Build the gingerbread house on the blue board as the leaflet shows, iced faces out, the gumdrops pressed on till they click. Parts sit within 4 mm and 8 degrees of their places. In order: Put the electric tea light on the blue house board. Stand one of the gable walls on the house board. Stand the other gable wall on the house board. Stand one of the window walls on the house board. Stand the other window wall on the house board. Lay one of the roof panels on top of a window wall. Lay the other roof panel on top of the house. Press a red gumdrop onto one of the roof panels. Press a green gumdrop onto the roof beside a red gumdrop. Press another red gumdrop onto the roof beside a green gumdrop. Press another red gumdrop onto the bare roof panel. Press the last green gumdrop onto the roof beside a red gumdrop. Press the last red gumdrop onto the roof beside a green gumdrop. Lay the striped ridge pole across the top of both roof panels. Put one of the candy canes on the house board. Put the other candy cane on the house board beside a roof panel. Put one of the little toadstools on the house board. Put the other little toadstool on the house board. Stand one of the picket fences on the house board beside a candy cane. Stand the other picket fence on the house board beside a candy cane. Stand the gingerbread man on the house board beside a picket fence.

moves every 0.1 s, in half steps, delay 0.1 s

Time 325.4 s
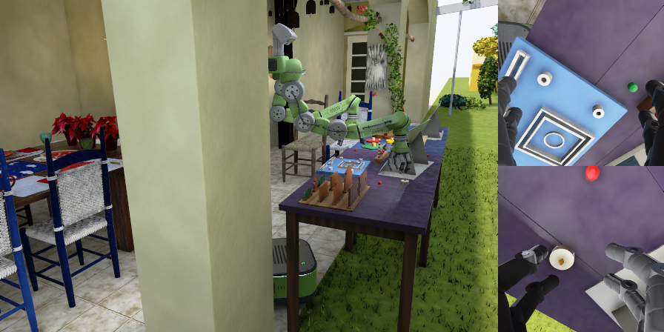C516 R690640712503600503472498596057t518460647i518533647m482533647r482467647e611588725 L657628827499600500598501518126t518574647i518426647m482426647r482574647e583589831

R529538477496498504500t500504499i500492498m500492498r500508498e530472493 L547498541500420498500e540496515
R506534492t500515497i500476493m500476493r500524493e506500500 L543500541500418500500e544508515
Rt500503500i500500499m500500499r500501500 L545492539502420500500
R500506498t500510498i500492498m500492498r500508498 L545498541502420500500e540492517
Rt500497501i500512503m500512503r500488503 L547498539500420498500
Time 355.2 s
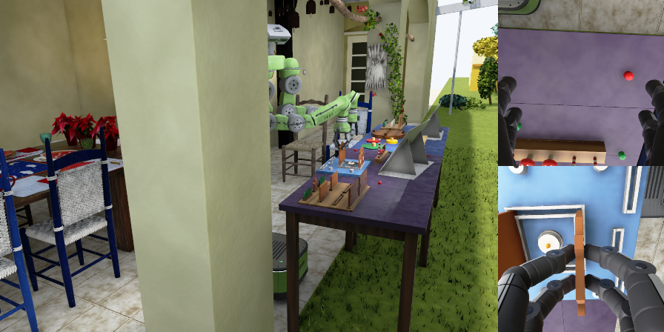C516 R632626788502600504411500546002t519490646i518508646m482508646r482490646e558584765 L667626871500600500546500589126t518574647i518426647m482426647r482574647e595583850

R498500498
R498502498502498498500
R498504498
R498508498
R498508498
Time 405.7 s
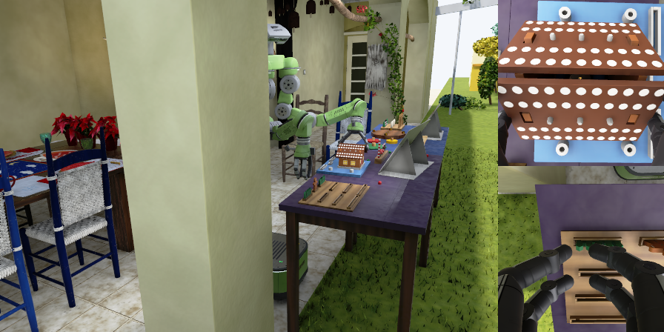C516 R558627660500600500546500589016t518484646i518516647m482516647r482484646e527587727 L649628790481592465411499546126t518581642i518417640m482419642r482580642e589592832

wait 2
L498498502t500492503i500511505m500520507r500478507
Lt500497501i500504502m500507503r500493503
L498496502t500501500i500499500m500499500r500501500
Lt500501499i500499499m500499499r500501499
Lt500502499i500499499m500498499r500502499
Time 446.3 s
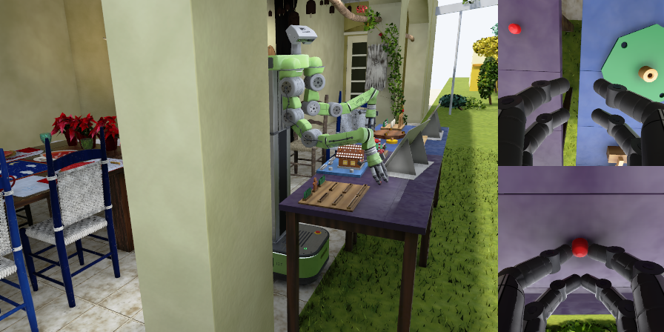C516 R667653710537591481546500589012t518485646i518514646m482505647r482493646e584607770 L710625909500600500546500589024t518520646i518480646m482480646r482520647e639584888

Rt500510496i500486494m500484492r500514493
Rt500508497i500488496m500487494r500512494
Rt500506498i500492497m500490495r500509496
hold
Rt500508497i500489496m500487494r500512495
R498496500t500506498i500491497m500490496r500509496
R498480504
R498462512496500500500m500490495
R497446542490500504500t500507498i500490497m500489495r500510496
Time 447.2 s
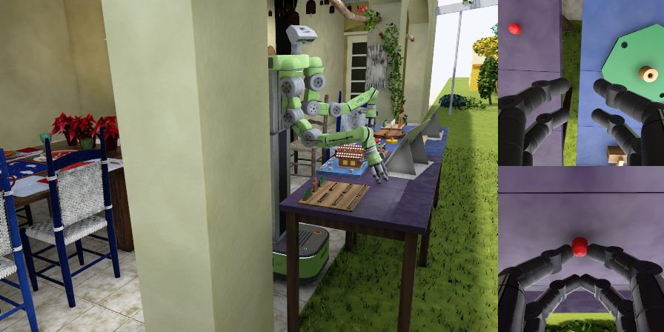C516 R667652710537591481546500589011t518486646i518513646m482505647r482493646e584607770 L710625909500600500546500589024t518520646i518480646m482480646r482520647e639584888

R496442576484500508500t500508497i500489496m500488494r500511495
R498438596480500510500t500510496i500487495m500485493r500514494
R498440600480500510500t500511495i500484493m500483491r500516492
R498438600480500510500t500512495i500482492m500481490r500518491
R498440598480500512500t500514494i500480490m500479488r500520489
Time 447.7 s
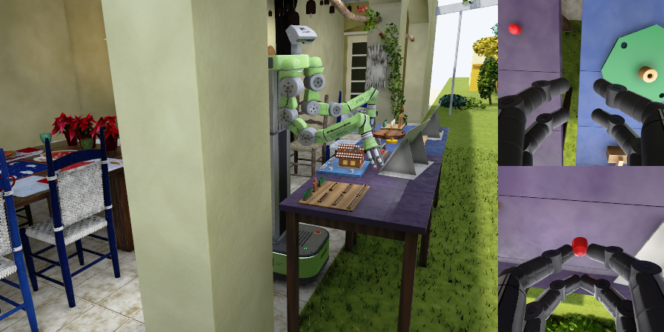C516 R667636731531589466545517587010t518487646i518513646m482504646r482493646e581607780 L710625909500600500546500589024t518520646i518480646m482480646r482520647e639584888

R500438596480500512500t500515493i500478489m500477487r500522488
R498438598480500512500m500478487
R498436598480500512500m500477487
R498438598480500512500
R498444602480500512500
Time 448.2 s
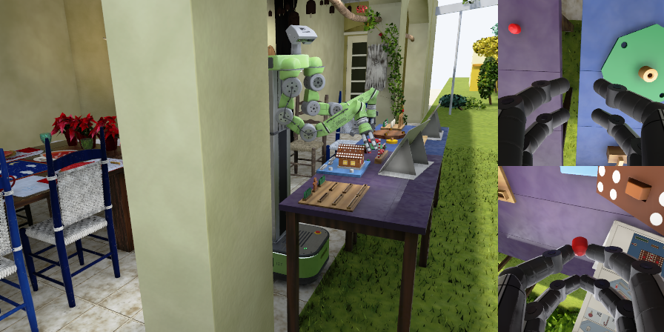C516 R666620755523583450543537582009t518487646i518512646m482504646r482493646e582602789 L710625909499600500546500589024t518520646i518480646m482480646r482520647e639584888

R498456606480500514500
R498478610480502514500
R498500612480502514500
R496520612480500512500
R494532600482500512500
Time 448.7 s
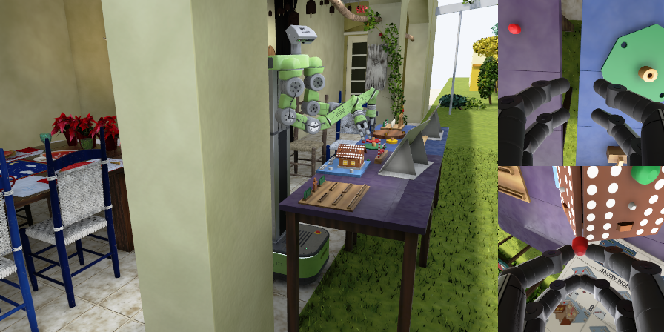C516 R665614783514575435538557573009t518487646i518512646m482503646r482493646e587594799 L710625909500600500546500589024t518520646i518480646m482480646r482520647e639584888

R489540562488500508500e511492528
R486540522494500504500e498506510
R488526500498500502500
Rt500510496i500485494m500484492r500516492
R498500498t500506498i499490496m500490495r500510495
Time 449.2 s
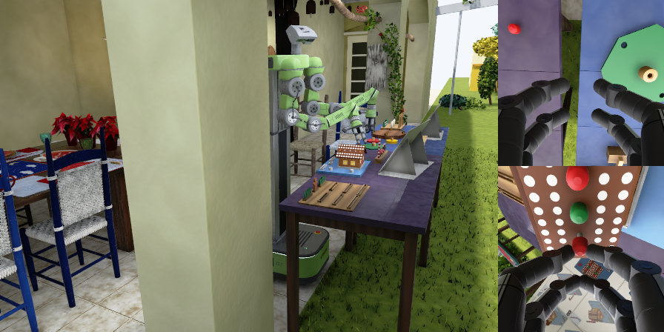C516 R663622793510569428535565568009t518487646i518512646m482504646r482493646e588593805 L710625909500600500546500589024t518520646i518480646m482480646r482520647e639584888

hold
hold
R496500500i499490496m500489495
R494504498498498500500
R492506494
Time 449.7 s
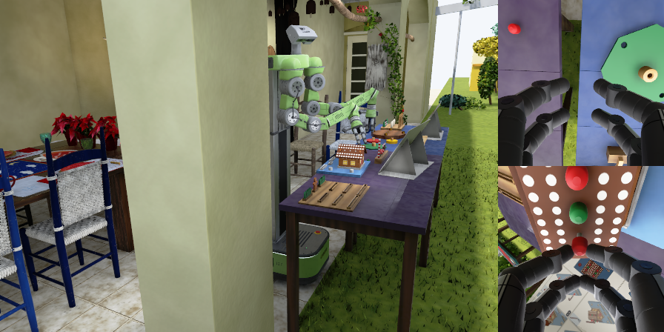C516 R663622793510569429535565568010t518486646i518512646m482504646r482493646e588593805 L710625909499600500546501589024t518520646i518480646m482480646r482520647e639584888

R492508494
R494506494
R496506494
R496504494
Rt500508497i499489496m500488494r500512495
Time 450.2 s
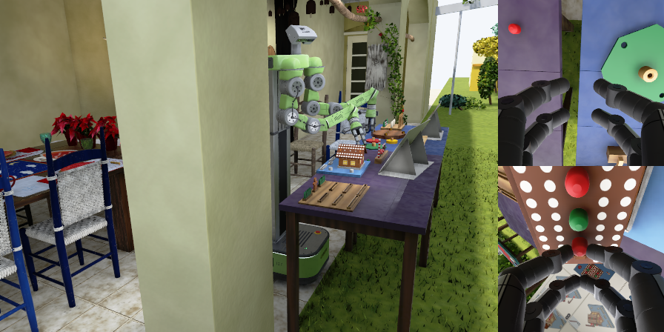C516 R662624792511569428534565568011t518486646i518513646m482504646r482493646e587595805 L710625909500600500546501589024t518520646i518480646m482480646r482520647e639584888

Rt501510496i499487495m500486493r500514494
Rt501511495i499484493m500483491r500517492
R496500498t500513494i499481491m500480489r500520490
R500492504t500514494i499479490m500478488r500522489
R504484508500500498500t500515493i499478489m500477487r500523488
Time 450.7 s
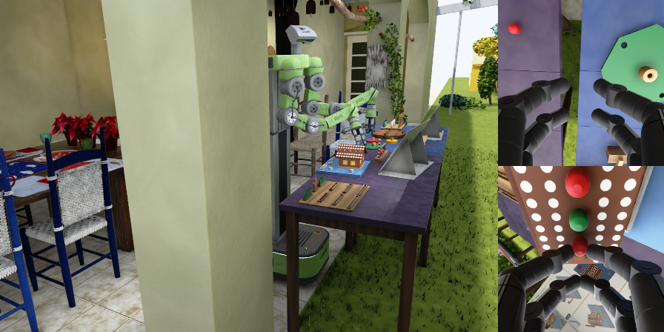C516 R662624792511569428534565568010t518487646i518512646m482504646r482493646e587595804 L710625909500600500546500589024t518520646i518480646m482480646r482520647e639584888

R504484508t500512494i499481491m500481489r500519490
Rt500508497i499488495m500487494r500513494
Rt500506498i499491496m500489495r500510495
Ri499490496
R496500500i499490497
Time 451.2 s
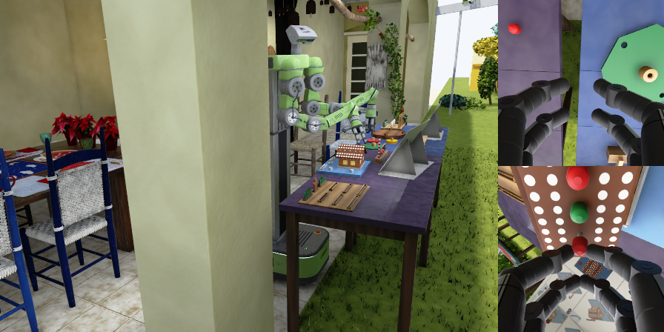C516 R663621794511569428535565568010t518486646i518512646m482504647r482493646e588593805 L710625909500600500546501589024t518520646i518480646m482480646r482520647e639584888

R494502498i499490496
R494506496498498498500
R494508494
R494506494
R494506494
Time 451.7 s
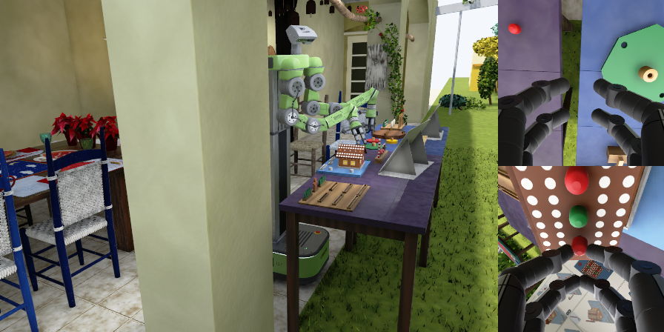C516 R663623793513568428535565567010t518486646i518512646m482504647r482493646e587595805 L710625909500600500546501589024t518520646i518480646m482480646r482520647e639584888

R494508494
hold
R496502496t500508497i499489496m500488494r500512495
Rt500510496i499487495m500486493r500515494
Rt500511495i499485493m500483491r500517492
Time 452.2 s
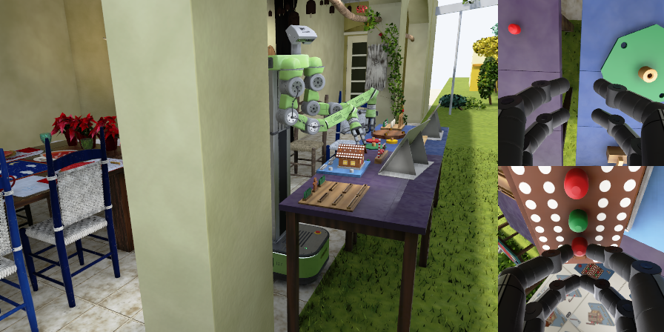C516 R662624792513568428535565567010t518486646i518512646m482504647r482493646e586596804 L710625909500600500546501589024t518520646i518480646m482480646r482520647e639584888

R496502496t500516493i499479490m500478487r500523488
R494506494t500524487i499466480m500466476r500534477
R494510490t500531480i500458469m500458464r500543465
R494512488i499457469m500457464
R494514486t501530482
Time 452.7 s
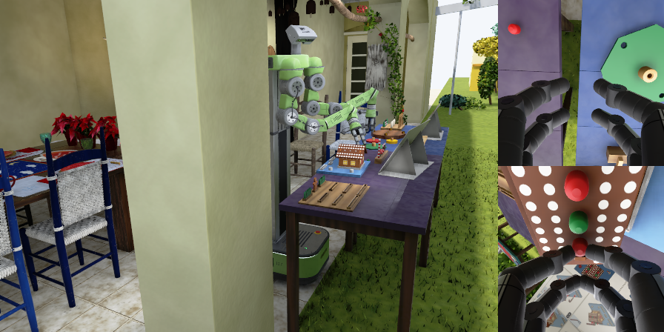C516 R662624792513568428535565567007t518488645i518511645m482503646r482494646e586596804 L710625909500600500546501589024t518520646i518480646m482480646r482520647e639584888

R492518484t501528483i499460472m500459465r500541467
R490520484t501526485i499463475m500459467r500541468
R488524482
R486526480
R496500498500500500500t500526485m500460468r500540469
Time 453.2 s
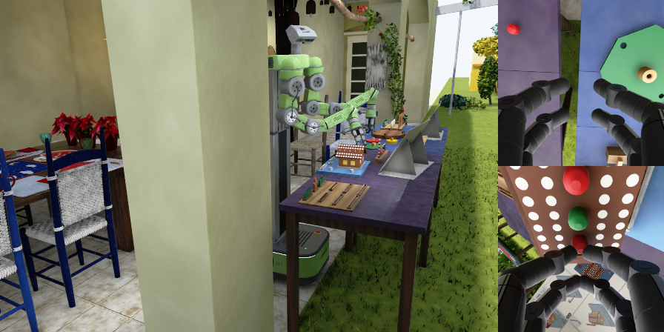C516 R663624792513568428535565568003t518490644i518509644m482503646r482494646e586596804 L710626910499600499546501589024t518520646i518480646m482480646r482520647e639584888

R496500498t500523488i500468481m500464474r500535475
Rt500519490i500471483m500468478r500532479
Ri500470481m500467477r500533478
Rt500517491i500469480m500466476r500534477
Rt500518490i500468478m500465474r500535475
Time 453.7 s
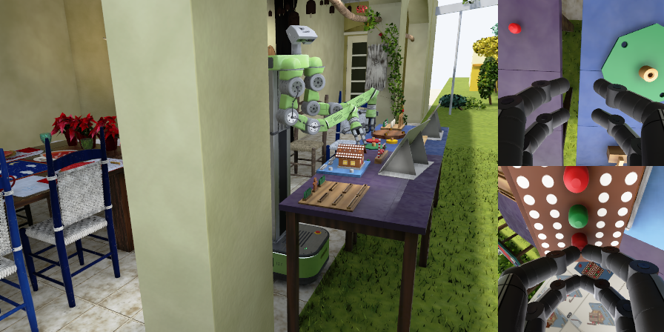C516 R663623792513569428536564568000t518492643i518509645m482503646r482494646e586596804 L710625909499600500546500589024t518520646i518480646m482480646r482520647e639584888

R492506494t500519490i500467478m500464474r500536475
R492510492498498502500t501520489i500466477m500463472r500537473
R490514492t501521488i500465475m500462471r500538472
R488516490i500464475m500461470r500538471
R488520486498500502500t501522487i500463474m500461469r500539470
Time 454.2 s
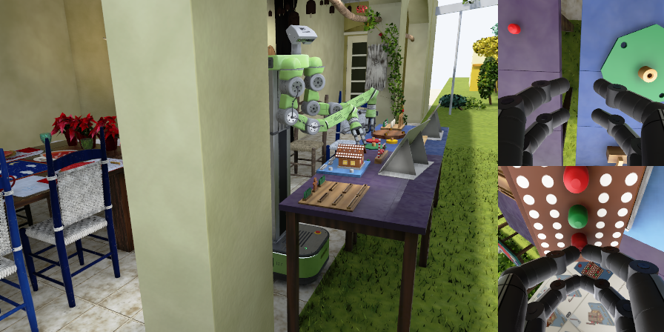C516 R662624792513568428535565568001t518492643i518508645m482503646r482494646e586596804 L710625909500600500546501589024t518520646i518480646m482480646r482520647e639584888

R488524484t500524486m500460468r500540469
R486526482t500525485i500463473m500459466r500541468
R484528478t501525484i500462472m500458465r500542467
R496500496500500500500
R496500498
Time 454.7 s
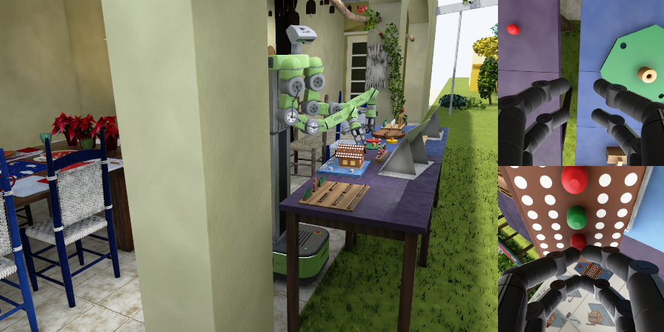C516 R662624792513568428535565567000t517492643i518508644m482503646r482494646e586596804 L710626910499600499546501589024t518520646i518480646m482480646r482520647e639584888

hold
hold
hold
hold
R492504500498498502500 L508502480502492496500t500503500i500496500m500497500r500503500
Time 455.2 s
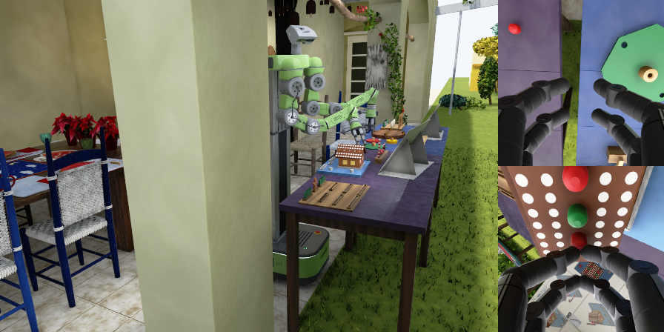C516 R662624792512568428535565567000t518492643i518508644m482503646r482494646e586596804 L710625909499600500546501589024t518520646i518480646m482480646r482520647e639584888

R492502500t501517490i500471481m500469477r500531478 L521506458504482492500t500504500m500496500
R494502500t501501499i500493496m500494494r500507494 L539512435506470488500r500503500
R496500500t500489503i500510501m500514500r500488500 L550516419506462484500
R502486508t500487504i500513502m500516501r500486501 L558518409506456482500
R510466510500502500500t500487504i500515503 L558520405506456480500
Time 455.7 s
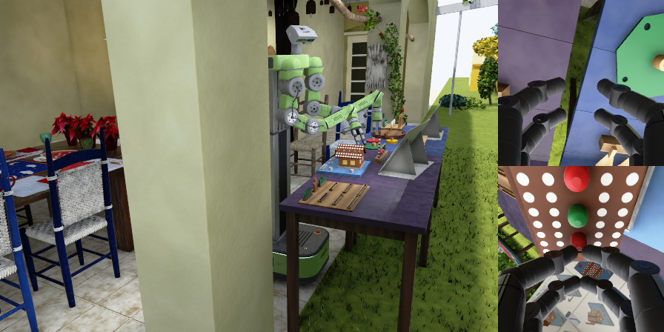C516 R662624792512568427534566567007t518487644i518511644m482508645r482490645e586596804 L720629895507600505525493597031t518524646i518477646m482476646r482523647e642589884

R522446482504506500500t500494501i500508502 L560520403504454478500
R531434445508512500500t500499500i500502501 L560520405502454478500
R534430419508514502500t500502499i500499500 L560518405501456476500
R532430409508514502500m500501500 L560520403501458474500
R526432405508514502500t500501500 L560520403499456474500
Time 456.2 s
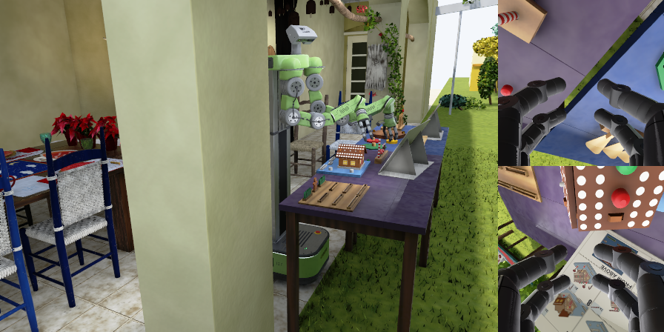C516 R669609782506571430539563567026t518479647i518521647m482519647r482480646e594588804 L736634871521597514483489598031t518524646i518477646m482476646r482523647e649596873

R516436402510514500500 L560520405497458474500
R498448398512514498500e517460456 L556524409497460474500
R478462393512512496500e497472452 L550530417497464476500e517494470
R456480393514508496500 L533536443496476482500e517486468
R440492397516506494500 L517538470496488488500e506494484
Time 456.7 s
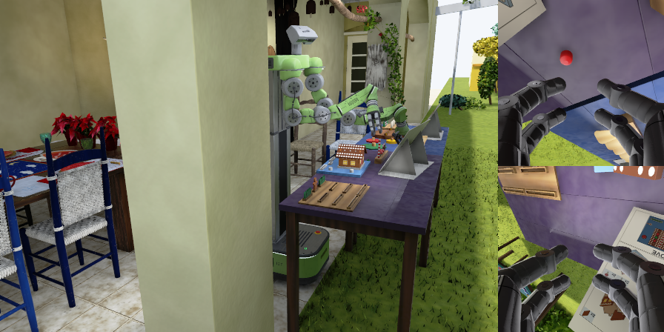C516 R670597756498578438547556569025t518480647i518521647m482520647r482480646e600578794 L752642849533592523449497586031t518524646i518477646m482476646r482523647e657594861

R428504404516506494500 L504526490e502500496
R422514412514504494500 Le502506500
R418520416514502494500
R416524420516502494500 L498498502500500500500
R416528420516502494500
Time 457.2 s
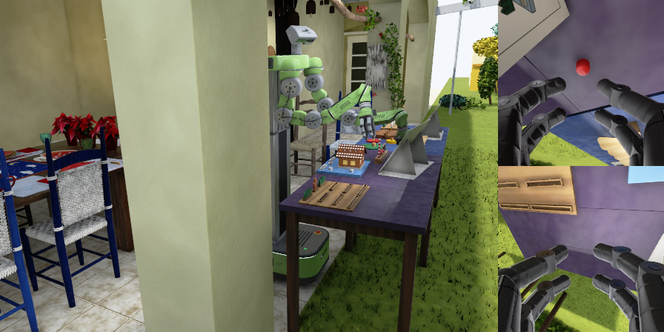C516 R652600732501587450551542575025t518480647i518521647m482520647r482480646e588583783 L753646847536591523446500584031t518524646i518477646m482476646r482523647e658594859

R416528420516502494500
R414528422514502494500
R414528422514502494500
R414528424516502494500
R414526422516502494500
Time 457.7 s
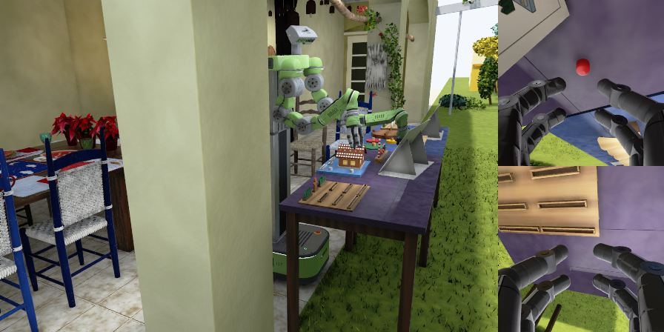C516 R630607712506593463554528579025t518480647i518521647m482520647r482480646e577590777 L753646847535591523446500584031t518524646i518477646m482476646r482523647e658594859

R414526422514502494500
R412528424514500494500
R408528430514500496500
R403526438514500496500
R399526448514500498500
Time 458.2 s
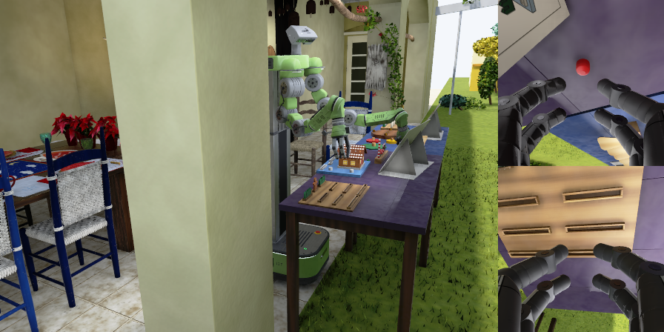C516 R608615692510597477556513582025t518480647i518521647m482520647r482480646e571591768 L753646847535591523446500584031t518524646i518477646m482476646r482523647e658594859

R393524458514500498500
R389522474512498500500
R386520485510498502500
R384520501510496506500
R386516513508496506500
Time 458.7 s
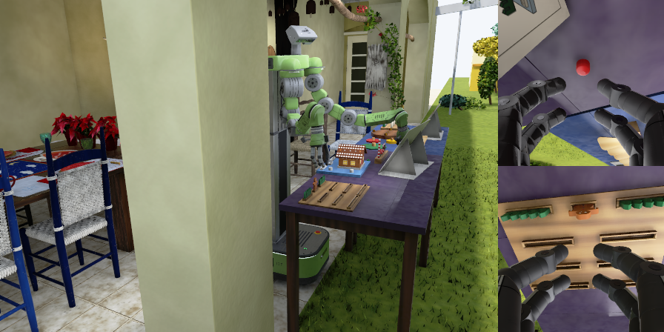C516 R580621684512599489554503584025t518480647i518521647m482520647r482480646e563589762 L753646847536591523446500584031t518524646i518477646m482476646r482523647e658594859

R387514528506494508500
R389510536506494508500
R391510544506494510500
R393508546506494510500
R395508548506494510500
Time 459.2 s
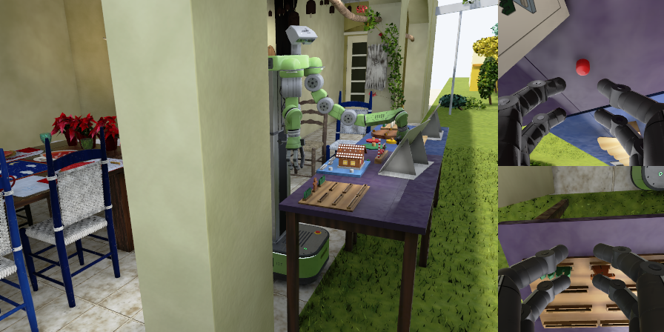C516 R551625692506600495550501587025t518480647i518521647m482520647r482480646e556587767 L753646847535591523446500584031t518524646i518477646m482476646r482523647e658594859

R397508546506494508500e484504518 Le502496500
R417508538506494508500
R439506527504496506500
R468502515
hold
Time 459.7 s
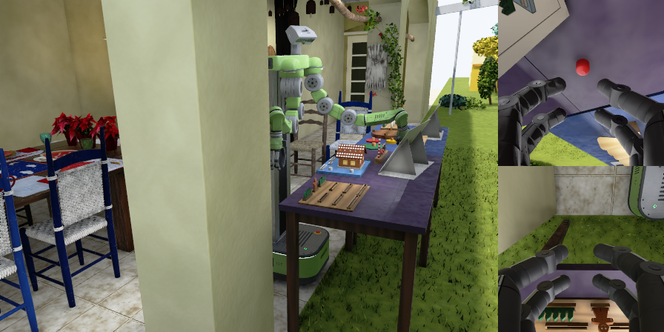C516 R531627701501600499546501589025t518480647i518521647m482520647r482480646e552587772 L753646847536591523446500584031t518524646i518477646m482476646r482523647e658593859

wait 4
L498498502
R500498502
L498498502
hold
hold
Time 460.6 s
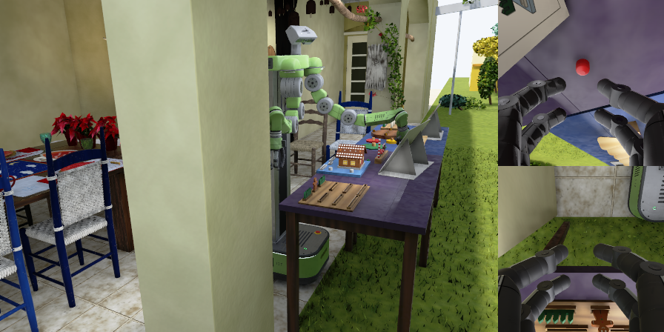C516 R530627701500600499546501589025t518480647i518521647m482520647r482480646e552587772 L753646847536591523446500584031t518524646i518477646m482476646r482523647e658593859

L500512504t500496500i500504500m500504500r500494499
L500526506r500494499
L500534506t500496500i500504500m500504500r500495500
L500530504t500496500i500504500m500504500r500496500
L498520502t500496500i500504500m500504500r500496500
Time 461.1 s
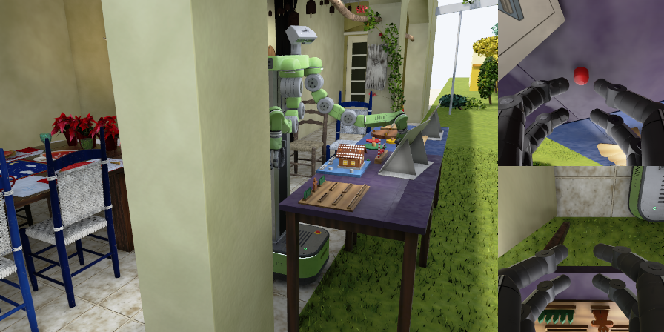C516 R530627701500600499546501589025t518480647i518521647m482520647r482480646e552587772 L753651847535591523446500584024t518520646i518480646m482480646r482518646e658594859

Lt500496500i500504500m500504500r500495500
R498500502 Lt500496500i500504500m500504500r500496500
Lt500496500i500504500m500504500r500496500
Lt500496500i500505500m500504500r500495500
Lt500501500i500499500m500504500
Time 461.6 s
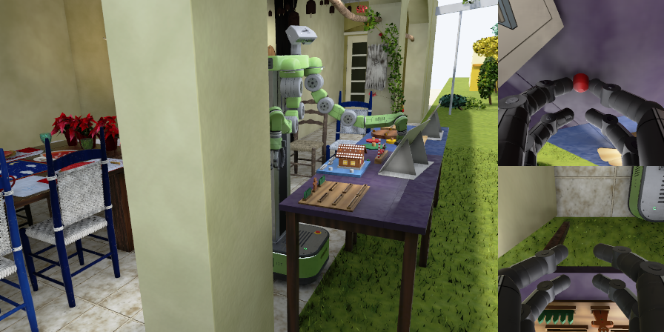C516 R530627701500600499546501589025t518480647i518521647m482520647r482480646e552587772 L753653847536591523446500584014t518514647i518484647m482486646r482512646e658595859

Lm500504500r500495500
Li500499500m500504500r500495500
Lm500505500r500495500
Lm500505500
Lm500505500
